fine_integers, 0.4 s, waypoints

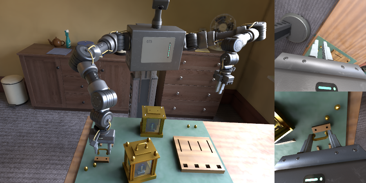R 599 -386 76, 0 0 -100, -22 -98 0, 49. L 381 340 238, 0 0 -100, 99 17 0, 14. Base. Camera 1220 -406 765, -84 22 -50, 22 97 7
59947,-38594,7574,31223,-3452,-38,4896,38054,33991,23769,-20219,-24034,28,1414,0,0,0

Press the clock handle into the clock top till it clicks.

53374,-26975,17002,31227,-3423,-42,3915,38003,34030,23777,-20224,-24041,27,1414,-3,0,4
